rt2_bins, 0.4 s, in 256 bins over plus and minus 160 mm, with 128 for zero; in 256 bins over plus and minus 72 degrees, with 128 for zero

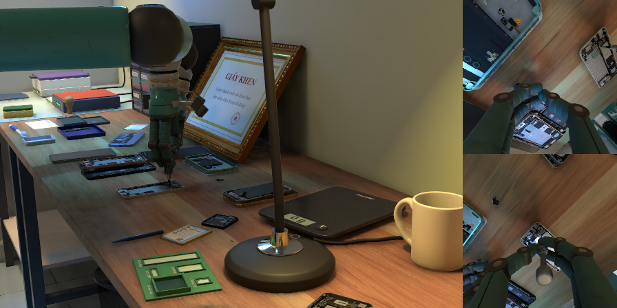R 508 -73 66, 1 0 -100, -69 -72 0, 4, tips 0 -10 145, 12 11 146, -12 12 146. L 549 66 34, -28 -12 -95, -70 -65 29, 0, tips 0 6 145, 12 -4 146, -12 -3 146. Base. Camera 71 -1256 391, 43 87 -25, 90 -45 -2

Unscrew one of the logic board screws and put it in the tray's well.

0 128 128 136 128 128 117 255 128 123 131 128 133 131 128 131 130 128 128 128 128 128 128 255 128 128 128 128 128 128 128 128 128 128 128 128
